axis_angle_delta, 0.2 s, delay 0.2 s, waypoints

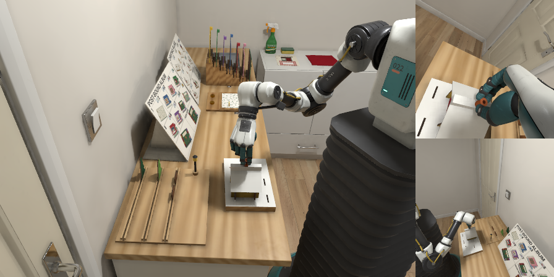R 363 -218 162, -1 5 -100, 62 78 3, 7, tips 15 35 124, 23 55 125, 5 58 125, -10 43 56, -22 41 51. Base. Camera 793 474 810, -31 -76 -57, -92 38 0

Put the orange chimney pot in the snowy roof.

position: 0.0 0.0 -0.1; rotation: -0.92 -0.39 -0.05 0.4; gripper: 1.3; thumb: 0.0 -0.5 0.0; index: 0.1 0.4 0.0; middle: 0.0 0.4 0.0; ring: 0.0 -0.1 0.0; little: 0.1 -0.1 0.0
base: 0.0 -0.1 0.0
